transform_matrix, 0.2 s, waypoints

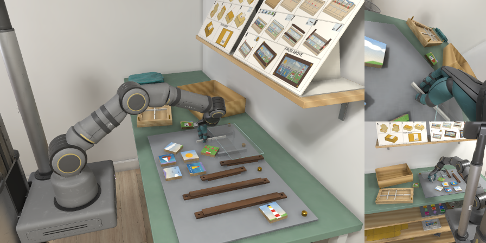R 553 200 20, 0 0 -100, -4 100 0, 16, tips 13 25 104, 18 54 105, 3 54 105. Base. Camera 245 -789 631, 19 87 -45, 97 -23 -3
matrix: -0.999 -0.044 -0.001 0.553 -0.044 0.999 -0.001 0.200 0.001 -0.001 -1.000 0.020; gripper: 0.016; thumb: 0.013 0.025 0.104; index: 0.018 0.054 0.105; middle: 0.003 0.054 0.105
base: 0.000 0.000 0.000

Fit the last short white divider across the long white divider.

matrix: -0.999 -0.044 0.000 0.553 -0.044 0.999 -0.002 0.200 0.000 -0.002 -1.000 0.021; gripper: 0.009; thumb: 0.013 0.030 0.104; index: 0.018 0.049 0.105; middle: 0.003 0.049 0.105
